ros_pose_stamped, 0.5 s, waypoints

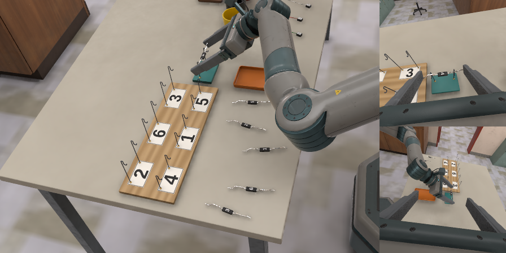R 654 -134 1100, 15 75 -65, 99 -12 9, 128. L 763 26 867, 77 -4 -63, -5 -100 0, 108. Camera 416 936 1697, 29 -59 -75, -95 -26 -16
right_pose: {position: {x: 0.6539, y: -0.1339, z: 1.1000}, orientation: {x: -0.668, y: -0.615, z: -0.340, w: 0.246}}
right_gripper: {position: 0.1280}
left_pose: {position: {x: 0.7632, y: 0.0260, z: 0.8666}, orientation: {x: 0.903, y: -0.022, z: 0.428, w: 0.012}}
left_gripper: {position: 0.1081}

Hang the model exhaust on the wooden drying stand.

right_pose: {position: {x: 0.6539, y: -0.1337, z: 1.0999}, orientation: {x: -0.668, y: -0.615, z: -0.340, w: 0.245}}
left_pose: {position: {x: 0.7635, y: 0.0260, z: 0.8992}, orientation: {x: 0.904, y: -0.022, z: 0.428, w: 0.012}}
left_gripper: {position: 0.1050}
